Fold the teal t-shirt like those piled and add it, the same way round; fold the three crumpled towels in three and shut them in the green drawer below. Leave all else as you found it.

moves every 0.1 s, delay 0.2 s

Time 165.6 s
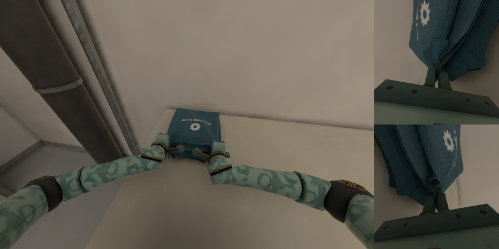C539 R533614349515549586509413549007e593581278 L478615358515550585491587451008e403589286 E507540

R498503491499500500500e500501499 L498503491
R498502488 L497503488
R498502485498500500500 L497503485
R497502482497500500500 L496503481498501501500
R497503480497500501500 L496503480497501501500
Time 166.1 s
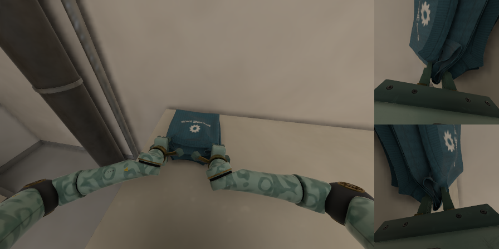C539 R532615344515550585508413549023e593583277 L477615354515549586492587451023e401590284 E507540

R497502479496500501500 L496503479496500501500
R497502479495500501500 L496503479495500501500
R496500479493500501500 L496502479493500501500
R496498479492500501500e498505497 L496500479491500502500e497498499
R497495481491500502500 L496496480490500502500
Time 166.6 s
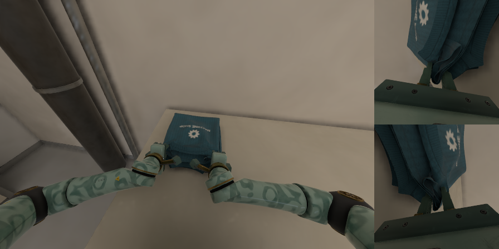C539 R530615334514555582510417554023e593587274 L475616344515554583490584447023e398592279 E507540

R498491484490500502500 L497493482489500502500
R497488486489500501500 L498488486489500502500
R497485489490500501500 L498485489490500502500
R498484492492500501500 L499484492492500502500
R500484494493500501500 L499484494493500501500
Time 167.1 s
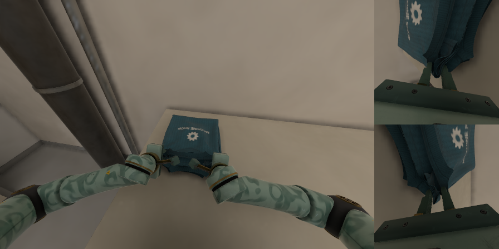C539 R529611325512570571511428569023e592590272 L474612334513569571488572432024e398591280 E507540

R500487497495500501500 L500486496495500501500
R499491498497501501500 L500490498496500501500
R499495499
R500498500499500500500
hold
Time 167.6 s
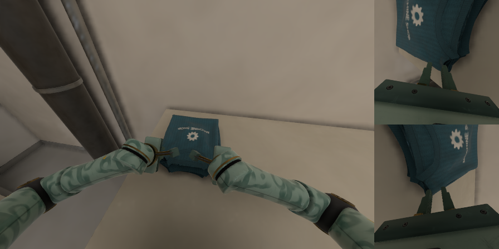C539 R528605322511577563513436575023e588590274 L473605332511576564486565425024e400589285 E507540

hold
L500499499
hold
R500500499
L500500500
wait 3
R500499505500501500492 L501499505499500500492
R500498512 L503498512498500500500
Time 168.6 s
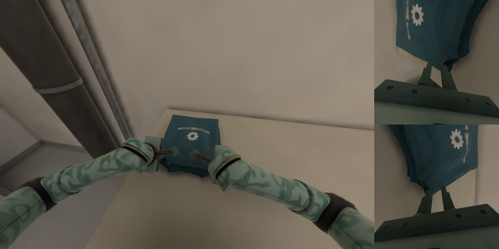C539 R528604322511577563513436576023e588590274 L473605332511576564486565425024e401589285 E507540

R500497519498501501493 L505497520497500500500
R500497523496501501500 L506497524496501500493
R500497526495501501497 L507497527496501500500
R500498528495501501500 L507498528495501501497
R501498528496501501500 L507498528495501501500
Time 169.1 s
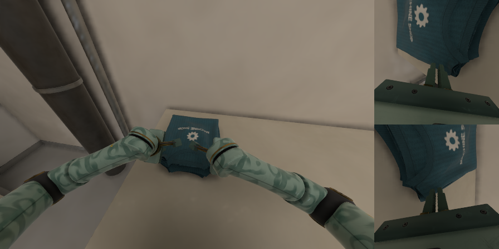C539 R528603330512579560515439578007e586587277 L475604340511579560485561422008e404587289 E507540

R501499527496501501500 L508498528496501500500
R500499527496500501500 L508499526496501500500
R500500527496500501500 L507500525495500501500
R501503526496500501500 L507503525495500501500
R501507525496500501500 L507506524496500501500
